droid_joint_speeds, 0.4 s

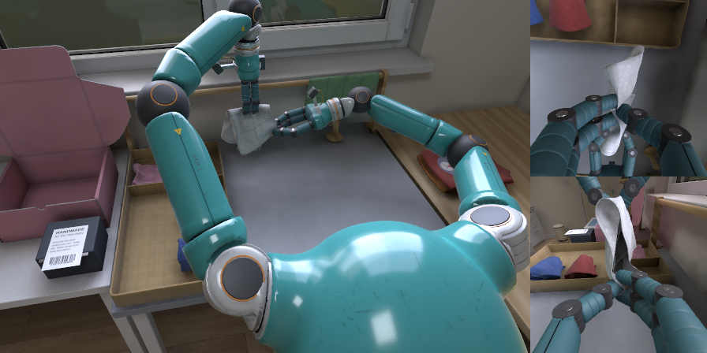R joints 103 56 -49 91 129 -46 42, 581 55 168, 1 96 -29, 100 -2 0, 0, tips 0 -5 146, 12 5 148, -12 3 147. L joints 156 54 -94 66 -61 104 46, 585 131 244, 0 0 -100, 100 0 0, 0, tips 0 6 143, 12 -7 145, -12 -7 146. Torso joints 264. Base. Camera -226 253 721, 74 -15 -65, -20 -98 0

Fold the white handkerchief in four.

[0.35, 0.15, -0.09, -0.09, 0.05, -0.29, 0.20, 1.00, 0.000, 0.000, 0.000, 0.000, 0.000, 0.000, 0.000, 0.000, 0.000, 0.03, -0.02, 0.01, -0.06, 0.01, 0.05, -0.02, 1.00, 0.000, 0.000, 0.000, 0.000, 0.000, 0.000, 0.000, 0.000, 0.000, -0.001, 0.000, 0.000, 0.000]
